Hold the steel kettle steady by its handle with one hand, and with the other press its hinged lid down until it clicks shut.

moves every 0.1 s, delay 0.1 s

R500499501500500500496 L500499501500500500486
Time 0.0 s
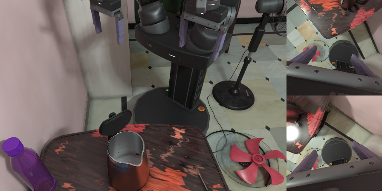C546 R468608437500600500423500564110e490528518 L546599399500600500423500564110e596526467

R500502497498498500500 L497500500
R500506491496494500492 L492501497499500501472
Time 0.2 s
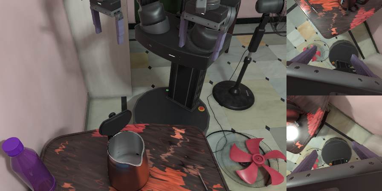C546 R468608436500600500423500564110e490528518 L546599399500600500423500564110e596526467

R499509484494490500500 L486502493498500502500
R498513478491488501496 L480503489497500502464
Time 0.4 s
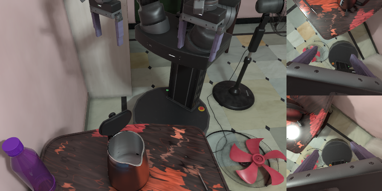C546 R468610433500600496419503559102e489529517 L543599398499600499423500564100e596526466

R498515476490486501500 L476505487496500502500
R499514476490486500496 L475505487496500503468
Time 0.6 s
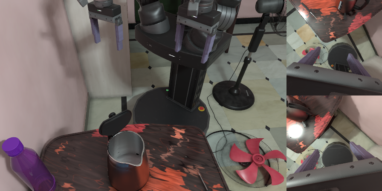C546 R468613428500599489414506551098e489529516 L539601395498600497423501564082e596527462

R499514475490486500500 L474504487497500503500
R499514475489485501495 L473504487496500503472
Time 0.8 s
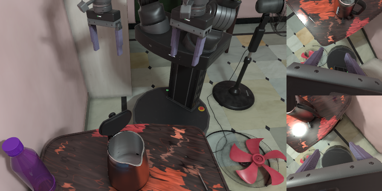C546 R467616422502598482409509540094e488530515 L533602392496600494423501564064e596527456

R499514475489486501500 L473505486496500503500
R499513476490486500496 L474504486496500503477
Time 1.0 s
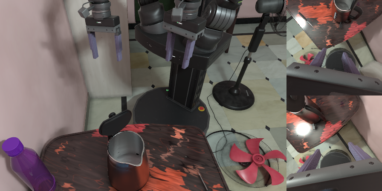C546 R467620416504597475405511529089e487531513 L527603388494599491423501564046e596529450

R499514476490486500500 L474505486496500503500
R499514476489486501496 L474505487496500503481
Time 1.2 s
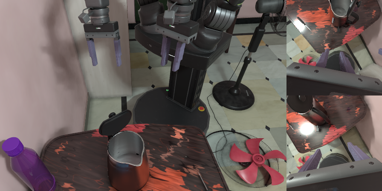C546 R467623410507595468402513517085e485532510 L521604385492599489423501564028e595531443

R500514477489486501500 L474504487496500503500
R500513477490486500496 L474504487496500503481
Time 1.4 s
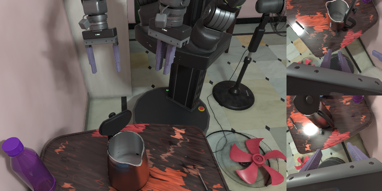C546 R467626405510592462401513505081e482534508 L515605382490599486423501564014e593533438

R499513476490486500500 L473505486496500503500
R499513476489485501500 L473505486496500503500
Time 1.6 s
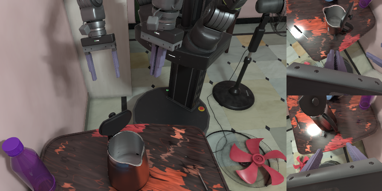C546 R467629399515589457401513493077e479536505 L509607378488598483423502564001e591536433

R500513477489485501500 L474504486496500503500
R500513477490486500500 L474503487496500503500e486513481
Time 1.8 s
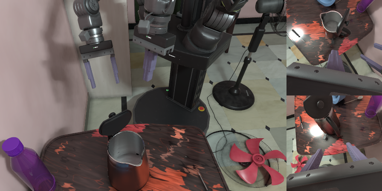C546 R467633394520585452403511481077e475539502 L503608375486597481423502564000e588538428

R500513477490486500500 L474504487496500503500
R500513476489486500500 L474505486496500503500
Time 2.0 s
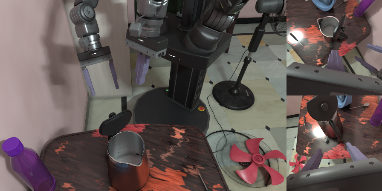C546 R467636388525582448405510469077e470544499 L497609372484596478423502564000e585541424

R500513477489486500500 L475504487497501503500
R500513478490486501500 L478503489497500503500
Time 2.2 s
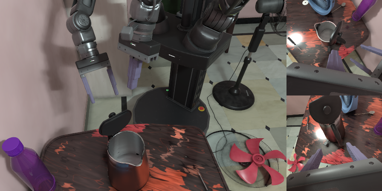C546 R466639383531577445409507459077e465549496 L491610368483595476423502564000e581544420

R501511481491488501500 L482503491497500502500
R501508486493491500500 L488502494498500501500
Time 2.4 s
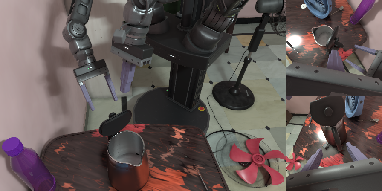C546 R466642378536574443414503449077e461556493 L486611365481595474423502564000e578546418

R500504492496494500500 L493500497498500501500
R500501498498498500500
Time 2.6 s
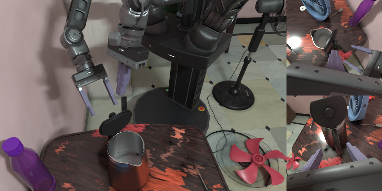C546 R466644375540571442418501443077e458561490 L484612364480594473423502564000e575548417

R501499501
hold
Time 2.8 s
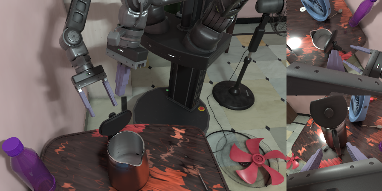C546 R466644374541571442418500443077e457562490 L483612364480594472423502564000e575548417

L500499501
hold
hold
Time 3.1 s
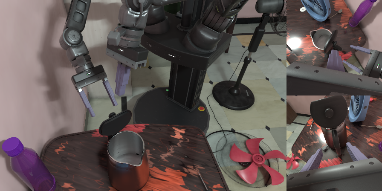C546 R466644374540571442418500443077e457562490 L483612364480594472423502564000e575548417

R501499502 L501498502
hold
hold
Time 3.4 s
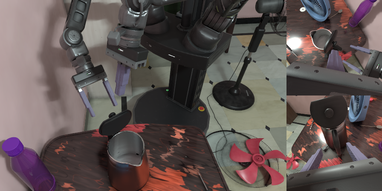C546 R467644374540571442418500443077e457562490 L483611364480594472423502564000e575547417

R500501500500500500493 L500500500
R502512496 L499504497
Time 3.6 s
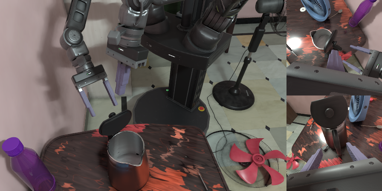C546 R467644375540571442418500443077e457562490 L483611364480594472423502564000e575547417

R504525492500500500481 L497510494
R506537487 L497517495
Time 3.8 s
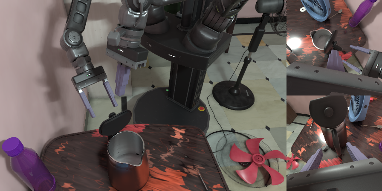C546 R467646374540571442418500443077e457564489 L483612363480594472423502564000e574548417

R507544484500500500474 L498521499
R507543484 L499523501
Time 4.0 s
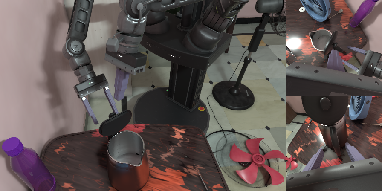C546 R468655371541571442418500443065e457570485 L482616362480594472423502564000e573549415

R507537486499501500485 L499522503
R508527488 L499518504e500507494
